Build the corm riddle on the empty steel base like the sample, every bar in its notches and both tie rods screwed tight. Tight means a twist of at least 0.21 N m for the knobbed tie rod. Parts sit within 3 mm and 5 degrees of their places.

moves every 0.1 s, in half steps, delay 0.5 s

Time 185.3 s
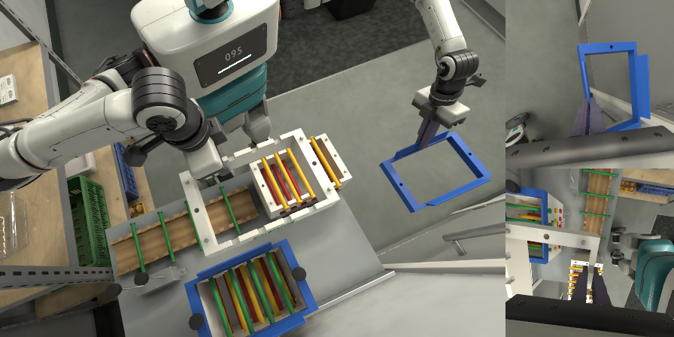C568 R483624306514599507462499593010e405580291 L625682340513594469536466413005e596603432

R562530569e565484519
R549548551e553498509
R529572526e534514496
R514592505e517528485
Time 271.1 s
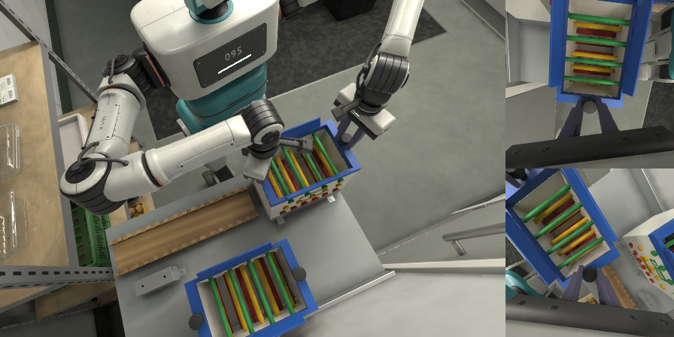C568 R501659309500600500448500415030e430594284 L558659333500600500457500590030e581574403

R502500504502606500500e500480508 L502500498500606500500
R502500504502606500500 L502500498500606500500
R504500504502608500500e501476510 L500500496500608500500
R504500504500608500500 L500500496498608500500
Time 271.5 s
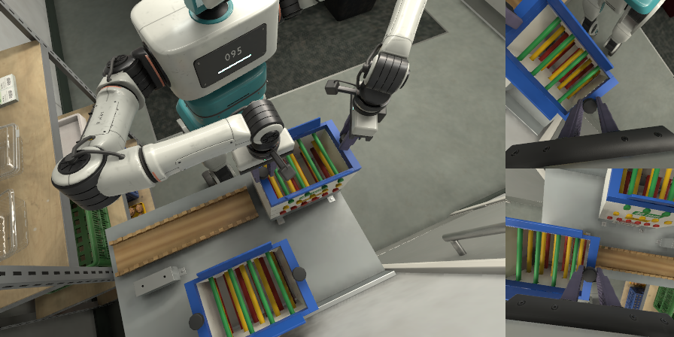C568 R501659309500600499402500479030e429590285 L558659333500600500536500593030e584579403

R504500504500606500500 L500500496498606500500e506512500
R504502504502606498500 L500500496498606500500
R504500502500606498500e499474514 L500500496498606500500
R506500502500606498500 L500500496498606500500
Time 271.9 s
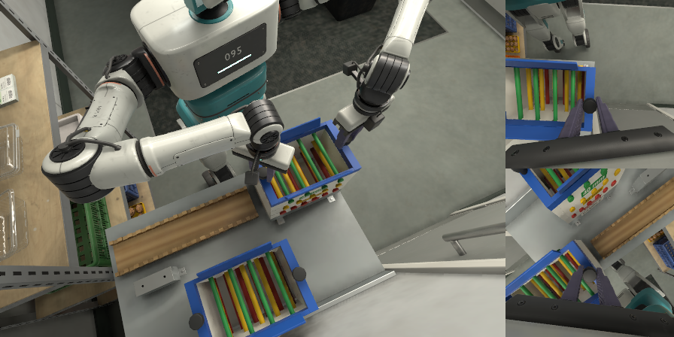C568 R500659309500600500418500557030e429585287 L558659334500600500593500537030e586584402

R506500502500608498500 L498500496498608500500
R506502502500608498500e503470518 L498500496500608500500e504510498
R504502500498606498500 L498500498500606500500
R504502500498606498500 L498500498498606500500
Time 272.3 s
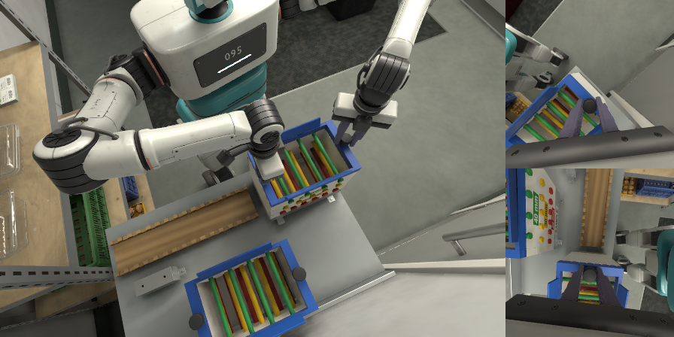C568 R500659309499600500486500599030e429580290 L558659334500600500591500458030e588588402

R504502500498606500500 L498500498500606500500
R504502500500606500500e507468526 L498500498500606500500e502510498
R504502500498608500500 L498500498500608502500
R502502500498608500500 L498500500500608502500
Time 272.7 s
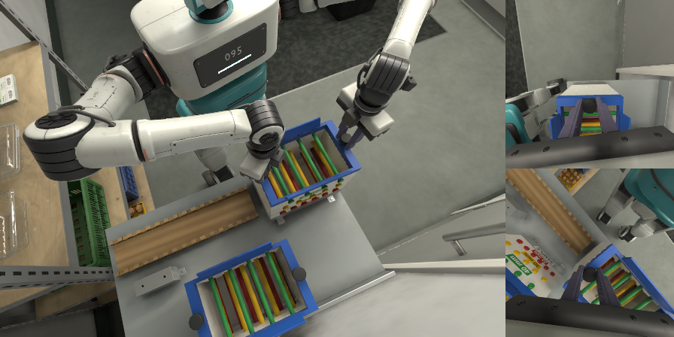C568 R500659309499600500563500578030e429574294 L558659333500600500531500405030e589591402

R502502500500606500500 L498500500500606500500
R502502500500606500500 L498500500500606500500e502508498
R502502500500606500500 L498500500500606500500
R500502500500600500500 L498500500500600500500
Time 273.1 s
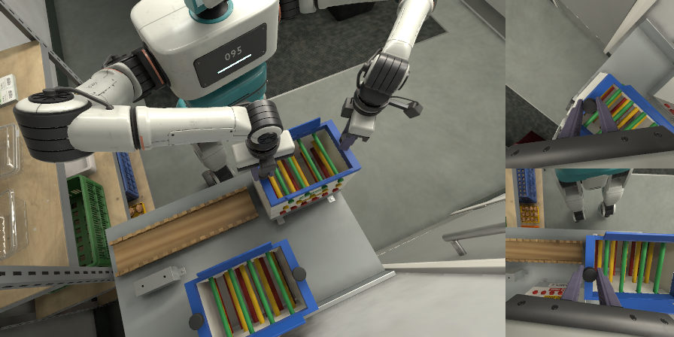C568 R501659310500600500600500507030e430567299 L558659333501600500452500412030e590595401

R500502500500562500500 L500500500500562500500
hold
L500500500500502500500
hold
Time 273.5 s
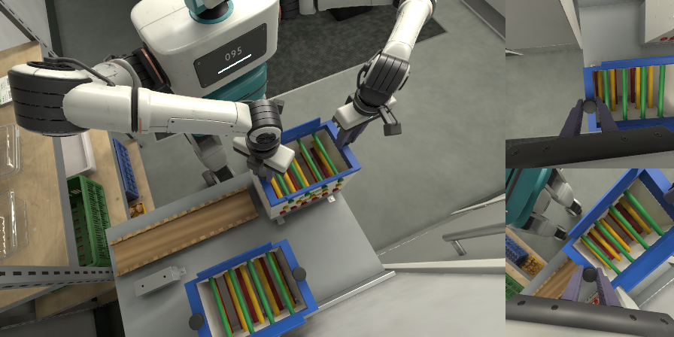C568 R501659309500600500573500432030e432561305 L558659333500600500403500475030e591597401

R500500500500500500516 L500500500500502500516
R500500500500506500500 L500500500500506500500
R500500500500510500500 L500500500500512500500
R500500500500510500500 L500500500500510500500
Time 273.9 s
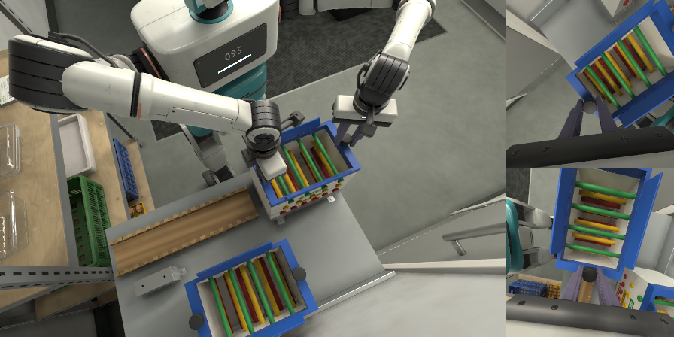C568 R501659309500600500543500410030e433558308 L558659333500600500401500513030e591599400

R500500500500500500500 L500500500500500500500
R500500500500458500500 L500500500500458500500e498490502
R500500500500414500500 L500500500500414500500
R500502500500396500500 L500500500500396500500
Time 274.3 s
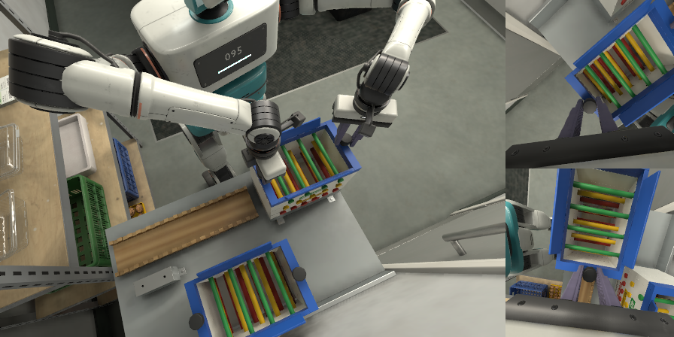C568 R501659309500600500539500408034e433558308 L558659333500600500402500518036e591599400

R500500500500392500500 L500500500500394500500e496486502
R500500500500392500500e493528474 L500500500500392500500
R500500500500392500500 L500498500500392500500
R500500500500394500500 L500500502500394502500
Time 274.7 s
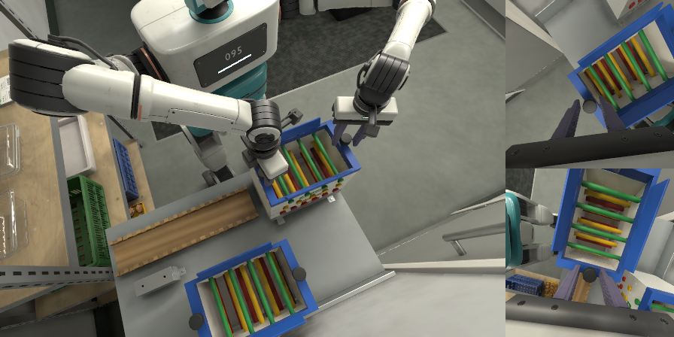C568 R501659309500600500565500424046e432561305 L558659333500600500401500486046e591597401

R500500500500394500500 L500500500500394502500e498486506
R500500500500392500500 L500500500500392500500
R500500500500392500500 L500500500500392500500
R500502500500394500500e495526482 L500500500500392500500e494484504
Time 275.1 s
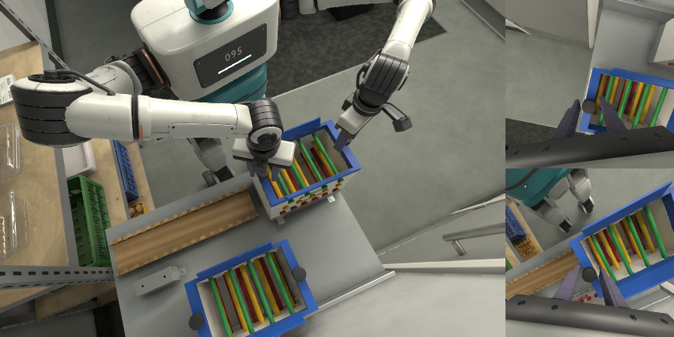C568 R501659310500600500600500497046e430568299 L558659333501600500443500418046e590594401

R500500500500394500500 L500500498500392500500
R500500500500392500500 L500500500500394500500
R500500500502392500500e497524486 L500500500500394500500
R500500500502392500500 L500500500498392500500e492478504
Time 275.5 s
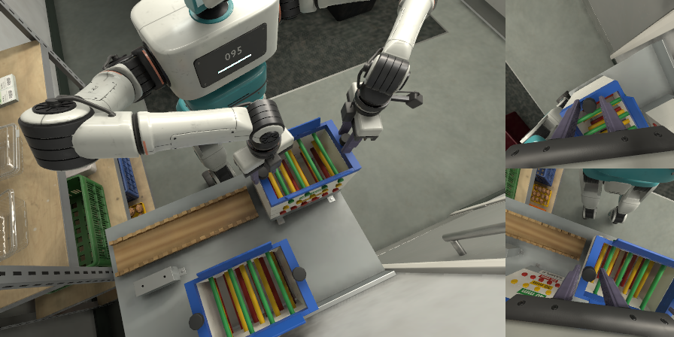C568 R501659309500600500570500572046e430575293 L558659333500600500521500402046e589592402

R500500500500394500500 L500500500500392500500
R500500500500394500500 L500500500500394500500
R502500500500392500500 L500500500500394500500
R500500500500392500500e502518492 L500500500500392500500e490478503
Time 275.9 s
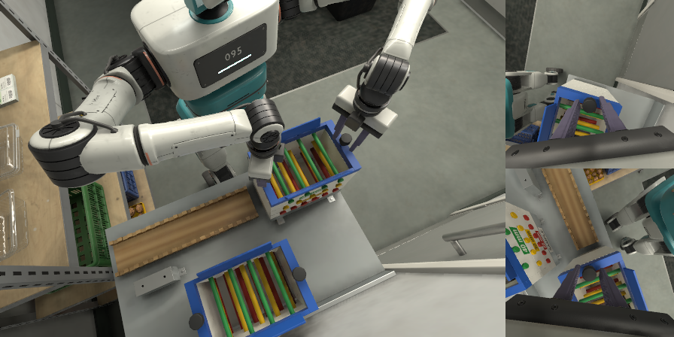C568 R501659309500600500494500600046e429580290 L558659333500600500586500449046e588588402

R500500500500392500500 L500500500500392500500
R500500500500394500500 L500498500500394500500
R500502500500394500500 L500500500500394500500
R500502500500392500500e502516496 L500500500500392500500e486476501
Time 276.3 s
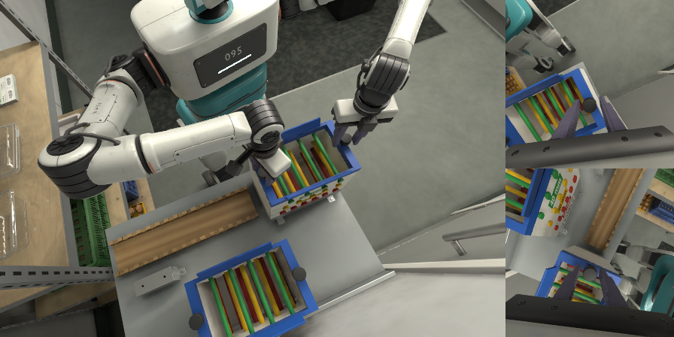C568 R501659309500600500423500563046e429586287 L558659333500600500596500529046e586584402

R500500500500392500500 L500500500500392500500
R500498500500392500500 L500500500500394500500
R500500500500392500474 L500500500500394500474
R500502500500394500500e504512496 L500500500500392500500e480470499
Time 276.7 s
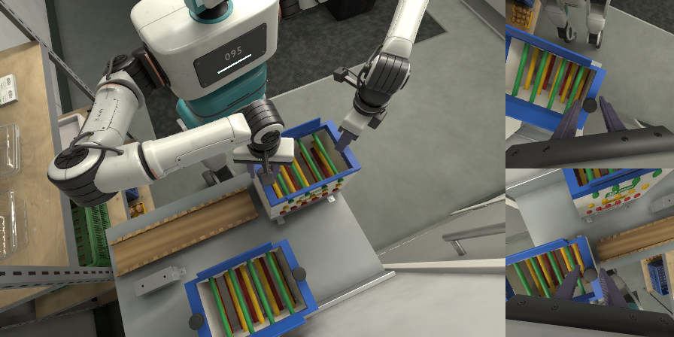C568 R501659309500600500401500486046e429591285 L558659333500600500543500590046e584580403

R500500500498400500500 L500500500500400500500
R500500500498434500500 L500500500500436500500
R500500502500480500500 L500500498500482500500
R500500502500538500500 L500500500500538500500
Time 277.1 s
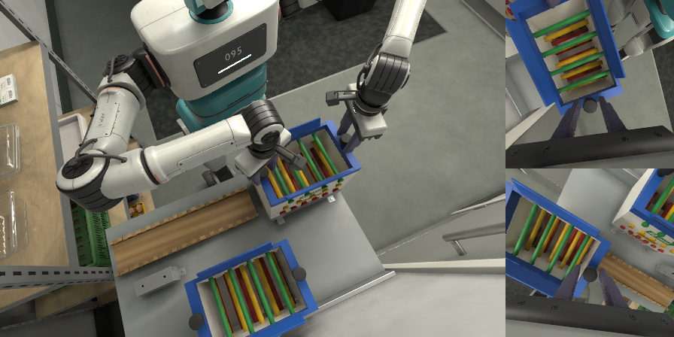C568 R501659309501600501443501417046e430595284 L558659333500600500463500593046e581575403

R500500502500586500500 L500500500500584500500
R500500502500604500500e502478508 L500500500500604500500
R500500502500606500500 L500500498500608500500
R500500502500608500500 L500500498500606500500
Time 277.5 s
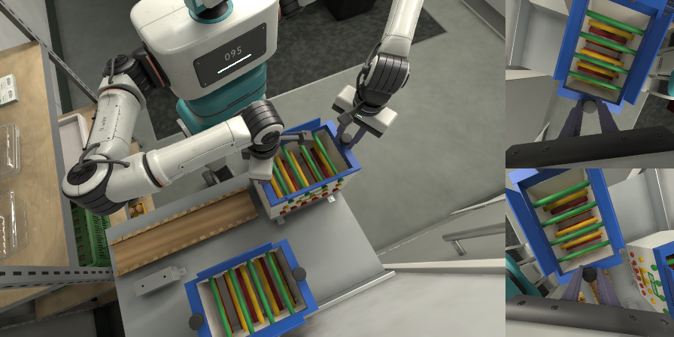C568 R501659309500600500488500401030e430597283 L558659333500600500424500565030e578571403

R502500502500608500500e500478508 L500500498500606500500e512520499
R502500504500606500500 L500500498500606500500
R502500504500606500500 L500500498500606500500
R502500504502606500500 L500500498500606500500
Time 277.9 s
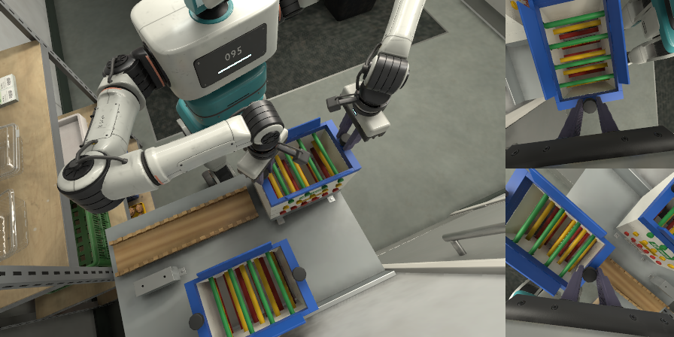C568 R501659309500600500426500433030e430594284 L558659333500600500486500599030e582576403

R502500504502608500500e501474510 L500500498500608500500e508516498
R504500504500608500500 L500500498500608500500
R504500504500606500500 L500500498500606500500
R504500504500606498500 L500500498500606500500
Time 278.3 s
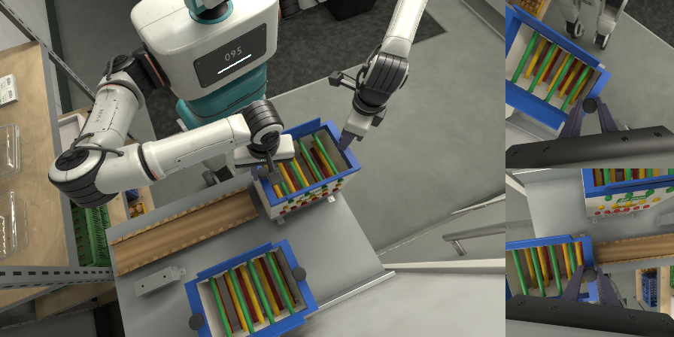C568 R501659309500600499400500509030e429590286 L558659333500600500563500578030e585581403

R504500502500608498500e499474512 L500500498500606500500e506514496
R504500502500608498500 L500500498500606500500
R504500502500606498500 L500500498500606500500
R504500502500606498500e499472516 L500500498500608500500
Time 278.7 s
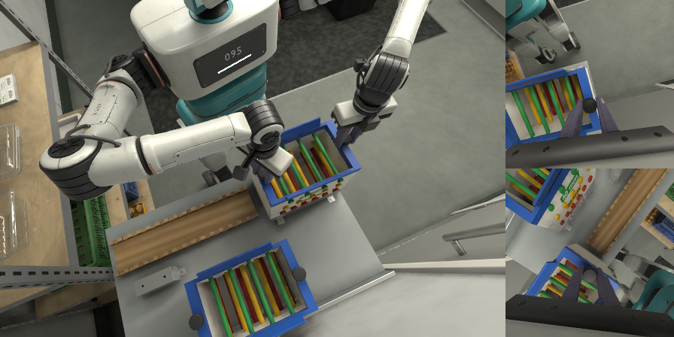C568 R500659309499600499438500579030e429585288 L558659333500600500600500507030e587586403

R504500502498608498500 L500500498500608500500e504512498
R504500502498608498500 L500500498500606500500
R504500500498606498500 L500500498500606500500
R504500500500606500500 L500500498500606500500e504512500
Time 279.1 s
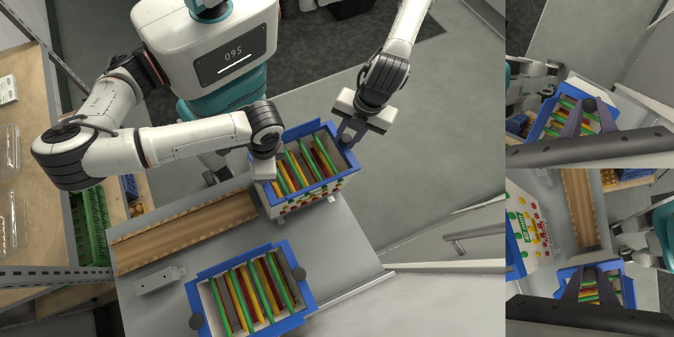C568 R500659309499600500515500599030e429580290 L558659333500600500574500432030e588589402

R504500500500608500500 L500500498500606500500
R504500500498608500500e508464530 L500500498500606500500
R502500500498608500500 L500500498500606500500
R502500500500608500500 L500500498500608500500e502508498
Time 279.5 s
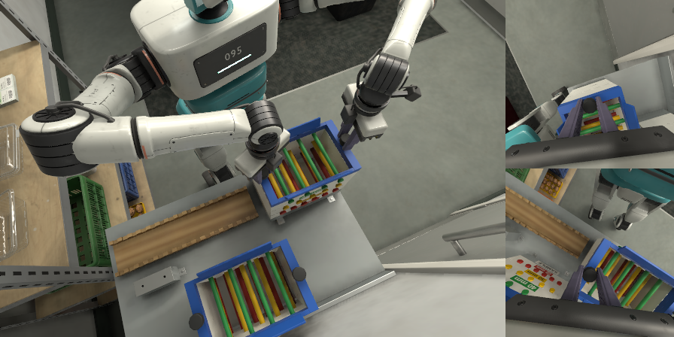C568 R500659309500600500583500556030e429573294 L558659333500600500501500400030e590593401

R502500500500606500500 L500500500500608500500
R502500500500606500500 L500500500500606500500
R502500500500598500500 L500500500500598500500
R500500500500560500500 L500500500500560500500
